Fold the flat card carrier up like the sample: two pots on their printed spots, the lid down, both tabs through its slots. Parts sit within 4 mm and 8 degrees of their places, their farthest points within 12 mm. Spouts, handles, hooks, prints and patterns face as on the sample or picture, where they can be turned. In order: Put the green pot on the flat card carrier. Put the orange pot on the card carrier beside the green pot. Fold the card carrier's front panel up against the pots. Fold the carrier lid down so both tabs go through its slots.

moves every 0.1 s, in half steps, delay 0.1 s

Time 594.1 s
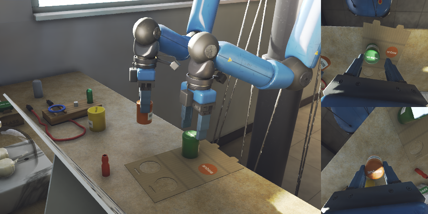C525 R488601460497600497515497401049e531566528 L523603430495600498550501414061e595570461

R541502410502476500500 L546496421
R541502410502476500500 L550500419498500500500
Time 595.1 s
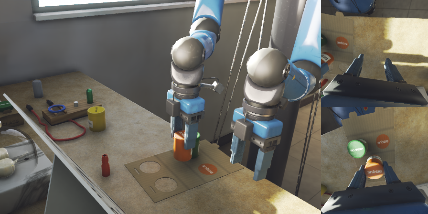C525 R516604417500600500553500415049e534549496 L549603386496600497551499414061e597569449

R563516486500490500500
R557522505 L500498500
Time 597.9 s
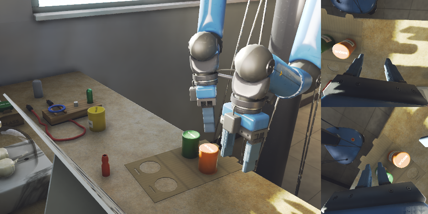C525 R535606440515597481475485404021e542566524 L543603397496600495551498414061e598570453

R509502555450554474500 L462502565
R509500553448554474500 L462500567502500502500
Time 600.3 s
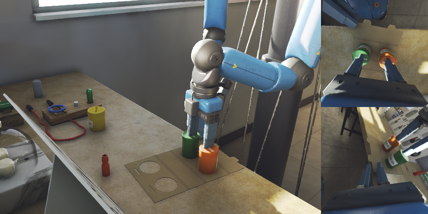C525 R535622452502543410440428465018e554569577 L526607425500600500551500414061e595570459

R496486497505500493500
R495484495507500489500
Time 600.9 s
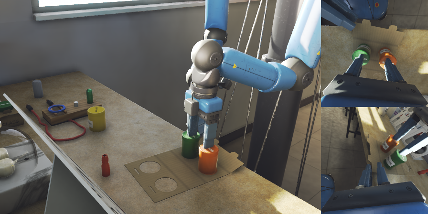C525 R534618452508550414431440459018e556569576 L526607425500600500551500414061e595570459

R487484490513500476500
R485486490515500474495
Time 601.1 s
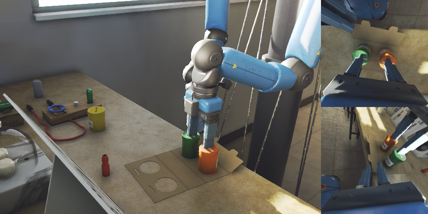C525 R533616452512553416426448457018e556569574 L526607425500600500551500414061e595570459

R482486488516500472500
R482486488516500472500
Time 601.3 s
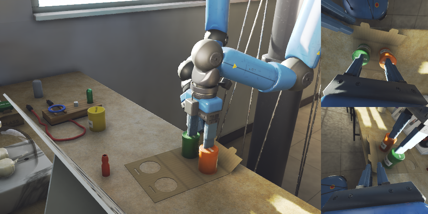C525 R532614451518556419422458454018e555570570 L526607425500600500551500414061e595570459

R482488488516500472500
R480490488518500469500
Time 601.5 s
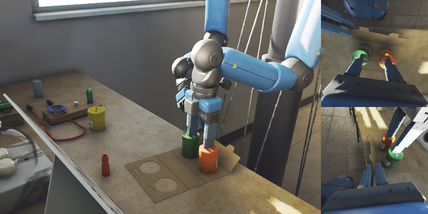C525 R530613450524559423418470452014e554571566 L526607425500600500551500414061e595570459

R478492487518500471500
R478494487517500474500
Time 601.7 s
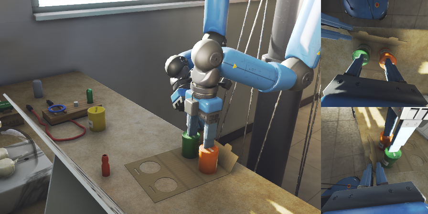C525 R528612449531561427415483450014e552572561 L526607425500600500551500414061e595570459

R483504490512500480500
R487516492508500487500
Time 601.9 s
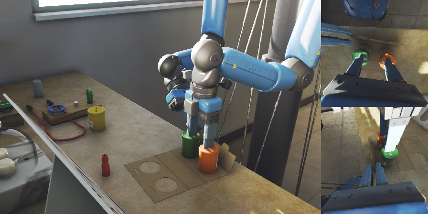C525 R526611448537562430414494449014e549572556 L526607425500600500551500414061e595570459

R489526495505502491500
R494532497
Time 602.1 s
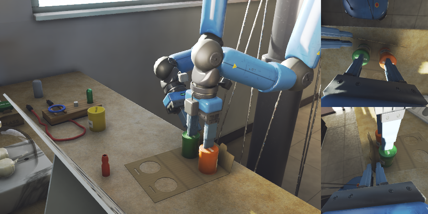C525 R525614447539562432414499449014e547572553 L526607425500600500551500414061e595570459

R498534496
R498532498
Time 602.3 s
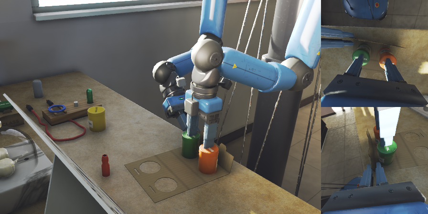C525 R525617447539561432413500450014e547572552 L526607425500600500551500414061e595570459

R498520498
R498508498
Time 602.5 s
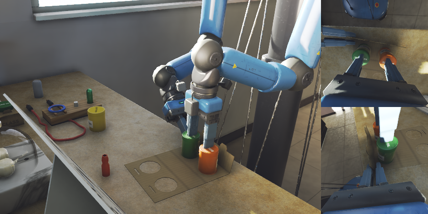C525 R525620447539561432414500450014e546572552 L526607425500600500551500414061e595570459

hold
R498502498502500500486
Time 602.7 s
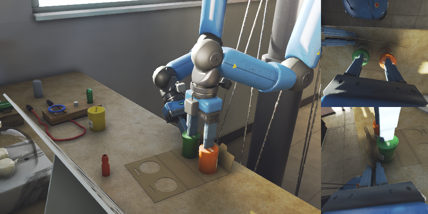C525 R525620447539561432414499450014e546572552 L526607425500600500551500414061e595570459

hold
hold
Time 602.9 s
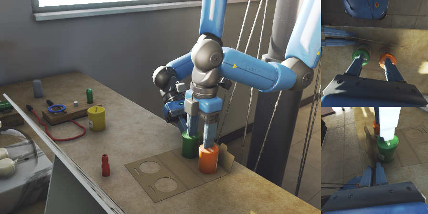C525 R525621447539562432414500450014e546572552 L526607425500600500551500414061e595570459

hold
hold
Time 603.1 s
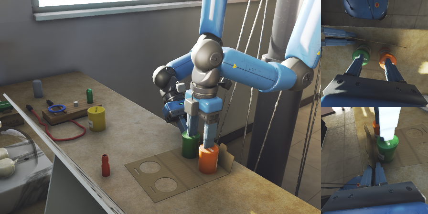C525 R525620447539562432414500450005e546572552 L526607425500600500551500414061e595570459

hold
L502514500
L500508500
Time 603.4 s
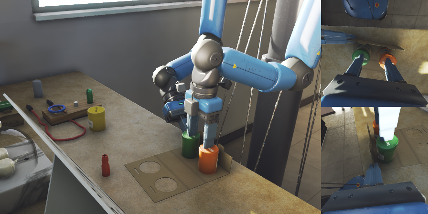C525 R525620447539562432414500450001e546572552 L526607425500600500551500414061e595570459

L500500500500502502500
L500498500
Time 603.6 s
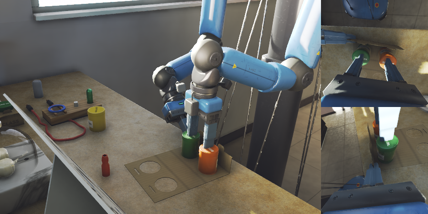C525 R525620447540562432414500450000e546572552 L526607425500600500551500414061e595570459

L500498500500500502500
hold
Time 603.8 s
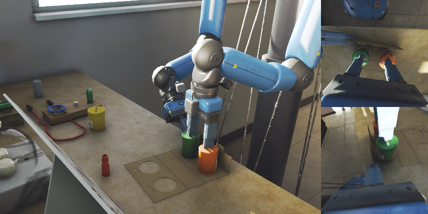C525 R525620447540562432414500450000e546572552 L526607425499600500550500414061e595570459

L500500500
L500498498500502502509
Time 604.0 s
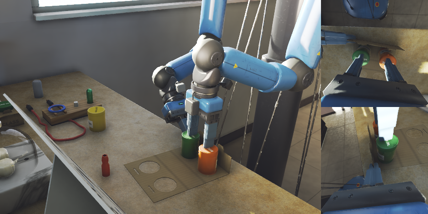C525 R525620447539562432414500450000e546572552 L526607425499600500550500414061e596570459

L491486495497508504500
L481474490495520507500
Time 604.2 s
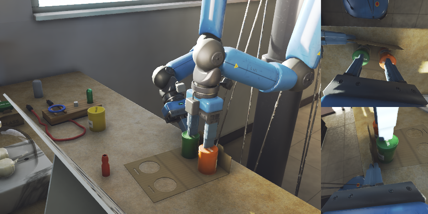C525 R525620447539562432414500450000e546572552 L526606425498600500549501413061e596570459

L463482481496542502500
L450496470499562496500
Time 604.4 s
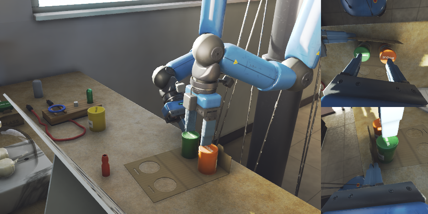C525 R525620447539562432414500450000e546572552 L523603424495600498540500408070e595570459

L443502465501572494500
L443502465503574494500
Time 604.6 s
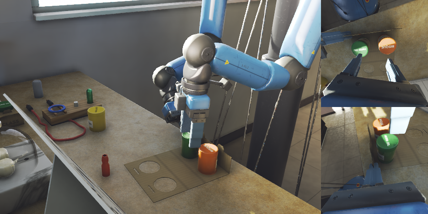C525 R525620447539562432414500450000e546572552 L517603420497600499515499401070e589569456

L443504465503574494500
L443504467505572495500
